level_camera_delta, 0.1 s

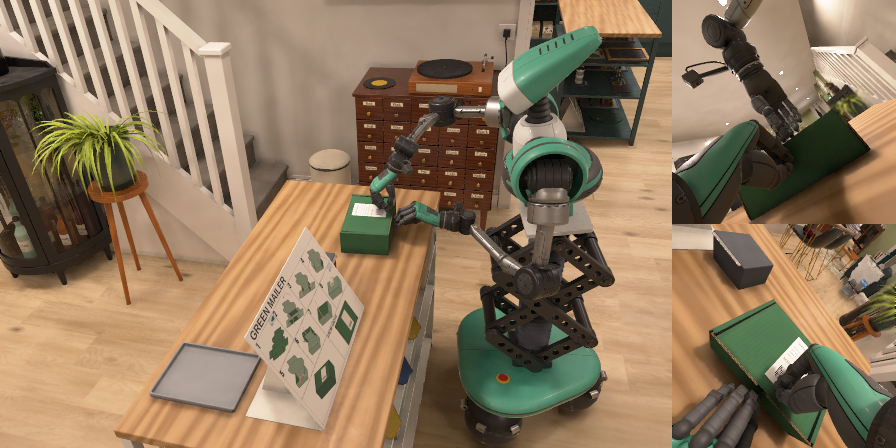R 106 989 1593, 18 98 1, -98 18 -7, 0, tips 12 41 124, 22 48 125, 4 52 125, -13 51 122, -28 53 109. L 146 1032 1575, -83 53 16, 52 85 -11, 0, tips 14 -42 124, 21 -52 126, 4 -52 125, -12 -51 122, -27 -53 110. Base. Camera 1884, -4 55 84, 100 6 0

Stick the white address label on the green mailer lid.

R507462517500500504502t501495500i502511502m500508501r499508501l499507502 L506495481500501500500t501496499i500504499m500500500r500499500l500499500 B500500500
